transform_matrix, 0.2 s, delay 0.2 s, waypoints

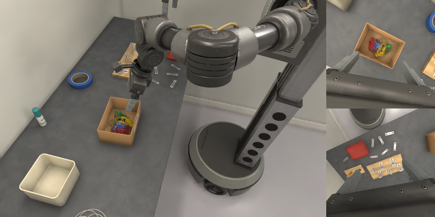R 510 89 332, 0 0 -100, 0 100 0, 110. L 504 492 184, 31 16 -94, 45 -89 0, 110. Camera 212 991 790, 20 -62 -76, -93 -37 6
right matrix: -1.000 0.000 -0.001 0.510 0.000 1.000 -0.002 0.089 0.001 -0.002 -1.000 0.332; gripper: 0.110
left matrix: 0.839 0.451 0.305 0.504 0.422 -0.893 0.158 0.492 0.343 -0.003 -0.939 0.184; gripper: 0.110

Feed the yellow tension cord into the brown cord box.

right matrix: -1.000 0.000 0.000 0.510 0.000 1.000 -0.001 0.089 0.000 -0.001 -1.000 0.332
left matrix: 0.788 0.474 0.393 0.491 0.425 -0.880 0.211 0.489 0.446 0.001 -0.895 0.205
